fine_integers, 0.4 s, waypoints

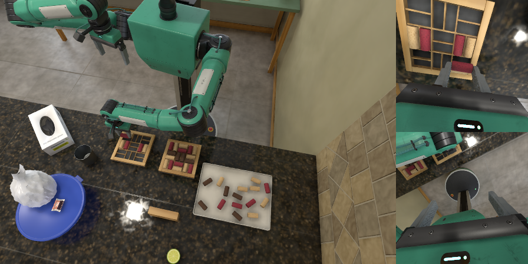R 355 -101 435, 0 0 -100, -10 -99 0, 110. L 505 -85 66, 1 -1 -100, 16 -99 1, 44. Base. Camera 886 453 1049, -47 -17 -87, -36 93 0
35498,-10073,43460,-31364,1642,15,11000,50508,-8513,6626,31215,2505,220,4410,0,0,0

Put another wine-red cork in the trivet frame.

35511,-10057,43460,-31378,1643,21,11000,50450,-8457,5352,31214,2500,215,3994,16,18,1
